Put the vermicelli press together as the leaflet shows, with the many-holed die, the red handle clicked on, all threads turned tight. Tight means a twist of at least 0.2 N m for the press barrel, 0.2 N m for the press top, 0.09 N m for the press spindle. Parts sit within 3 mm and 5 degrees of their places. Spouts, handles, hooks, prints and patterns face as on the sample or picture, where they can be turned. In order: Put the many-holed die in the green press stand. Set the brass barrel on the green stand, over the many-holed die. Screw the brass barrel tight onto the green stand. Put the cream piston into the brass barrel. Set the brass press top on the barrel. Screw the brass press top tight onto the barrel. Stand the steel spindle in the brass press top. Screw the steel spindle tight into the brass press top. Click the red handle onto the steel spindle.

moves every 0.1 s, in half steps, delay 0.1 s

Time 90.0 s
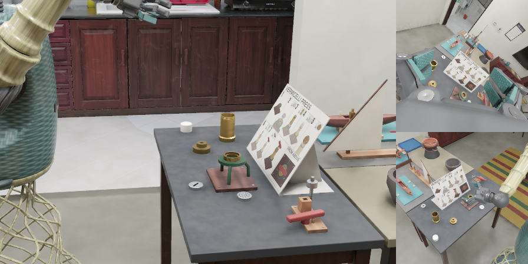C520 R470569734589538526539467414112e444496613

hold
B500500506
B500500520
R499500503 B500500538
B500500552
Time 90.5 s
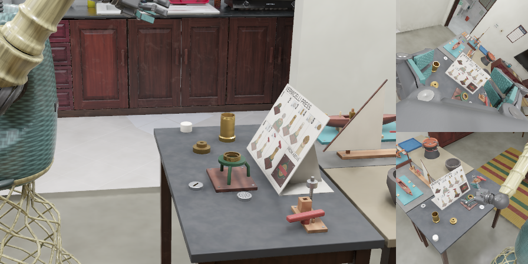C520 R465569741587538532545468417112e446496619

R499500506 B500500558
B500500555
B500500545
B500500529
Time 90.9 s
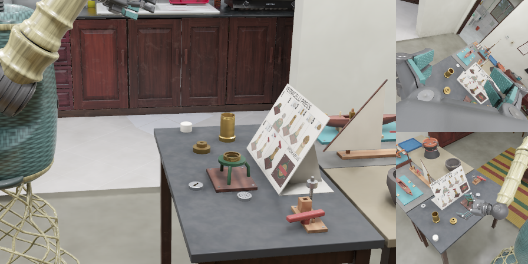C520 R450569760581538545557467425112e451495636

R501500497 B500500512
R501500494
hold
R500500500
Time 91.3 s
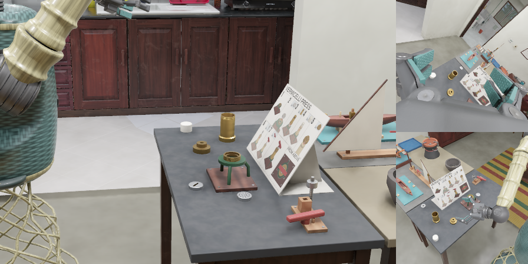C520 R448569761580538547559467426112e452495638

hold
hold
hold
R511508491502504506460
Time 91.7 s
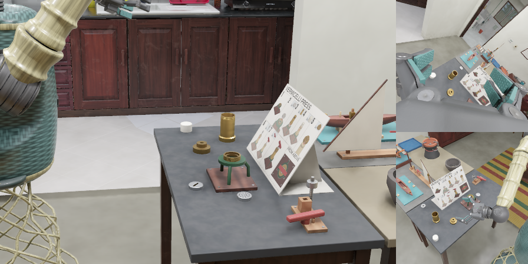C520 R448569762580538547559467426112e452495638

R523516477504508514460
R539526462508512519460
R551534447507514522469
R560540434507516522500
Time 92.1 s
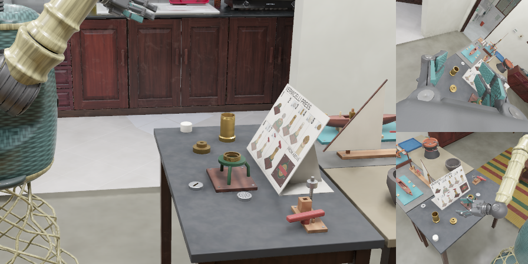C520 R456575754578546542556478420068e460500631

R564544426507518522500
R565546421507518522500
R564546419507518522500
R562548420507520522500
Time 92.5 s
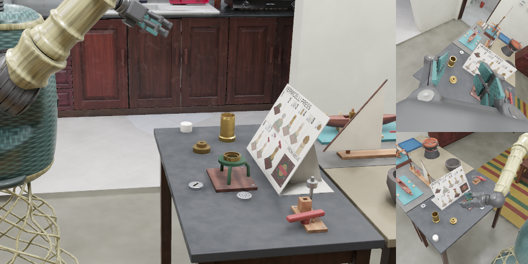C520 R471584737575556535547492412068e471509613

R561548421506520520500
R560548420506520520500
R561548419504522521500
R560550420503522519500e526552423
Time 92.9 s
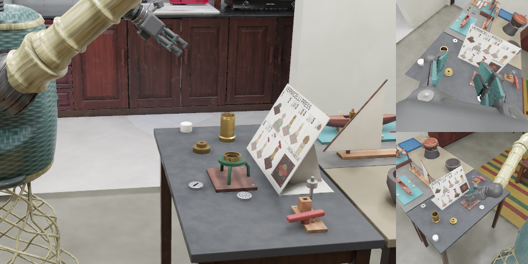C520 R484595719570566527534503406068e479519595

R558552421504522517500e524554424
R558552421504524517500e518550426
R558552421504524517500e512548427
R556554422503524515500e508550432
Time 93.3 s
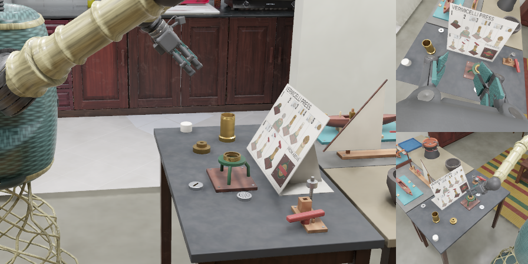C520 R497607701564574518516510402068e483531578

R555558423503526515500
R555560423503526515500
R553560424502526513500
R552562427501526512500
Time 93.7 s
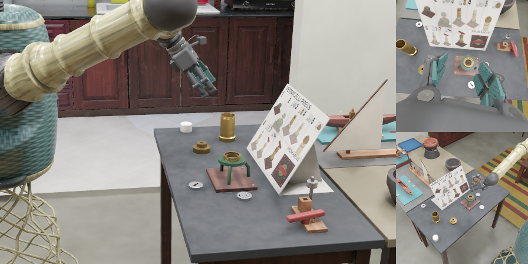C520 R510620684558581508496513401068e484542564

R552566430501526512500
R550570431501526512500
R551572432499528510500e506550465
R549576436499528510500
